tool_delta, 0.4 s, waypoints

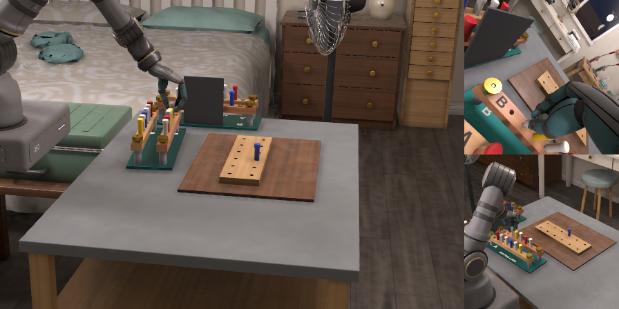R -142 562 1894, 1 100 -8, 100 -1 -5, 3, tips 14 31 104, 18 45 105, 4 48 105. Base. Camera 662, 1 34 94, 100 -2 0

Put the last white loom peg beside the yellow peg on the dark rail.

R502498511500501500497t501509497i499494499m500494498 B500500500
